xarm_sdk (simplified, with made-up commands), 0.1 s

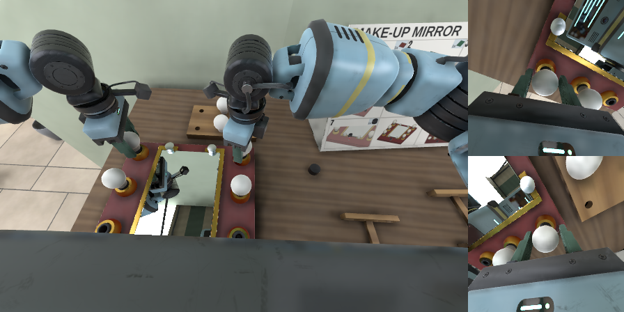R 448 -11 873, 0 0 -100, 94 -35 0, 52. L 452 270 874, 0 1 -100, -98 -22 0, 52. Base. Camera 201 2 1237, 52 2 -85, 4 -100 0
right.set_servo_cartesian([448.1, -10.6, 873.2, -179.8, 0.1, 69.3])
right.set_gripper_position(403)
left.set_servo_cartesian([451.8, 269.9, 874.4, -179.9, 0.3, -77.6])
left.set_gripper_position(399)
base.move(0.0, 0.0, 0.0)

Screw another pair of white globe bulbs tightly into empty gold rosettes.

right.set_servo_cartesian([448.1, -9.6, 873.1, -179.8, 0.1, 98.8])
left.set_servo_cartesian([452.9, 270.0, 874.4, -179.9, 0.3, -48.1])
base.move(-0.1, 0.1, 0.0)
